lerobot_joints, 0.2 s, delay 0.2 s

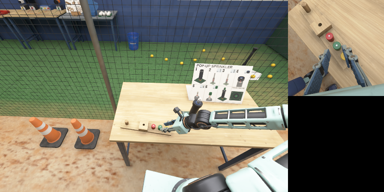R joints 61 66 54 136 76 -14 8, 394 97 78, 21 52 -83, 93 -37 0, 38. Torso joints 442. Base. Camera -2 151 778, 66 14 -74, 21 -98 0
{"j1.pos": 61.0, "j2.pos": 65.8, "j3.pos": 53.9, "j4.pos": 136.4, "j5.pos": 75.9, "j6.pos": -13.8, "j7.pos": 7.6, "grip.pos": 27, "t1.pos": 442.4, "forward.pos": 0.0, "left.pos": 0.0, "turn_left.pos": 0.0}

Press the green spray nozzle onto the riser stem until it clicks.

{"j1.pos": 60.2, "j2.pos": 67.8, "j3.pos": 54.1, "j4.pos": 135.2, "j5.pos": 74.0, "j6.pos": -15.2, "j7.pos": 9.1, "grip.pos": 27, "t1.pos": 442.4, "forward.pos": -0.1, "left.pos": -0.2, "turn_left.pos": 0.0}
